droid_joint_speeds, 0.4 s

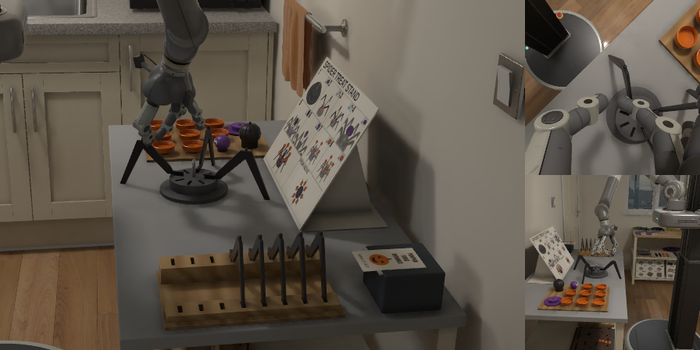R joints 39 50 29 121 -23 36 -53, 427 -1 147, -21 33 -92, 76 65 5, 11, tips 0 -18 175, 30 116 164, 0 16 178, -30 116 164. Torso joints 919. Base. Camera 263 -1825 781, 20 91 -37, 98 -21 3

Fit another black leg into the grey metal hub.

[0.54, -0.08, -0.04, 0.11, 0.59, -0.38, 0.46, 0.92, 0.000, 0.000, 0.000, 0.000, 0.014, -0.011, 0.000, 0.000, 0.000, 0.000, 0.009, -0.007, 0.000, 0.000, 0.000, 0.000]
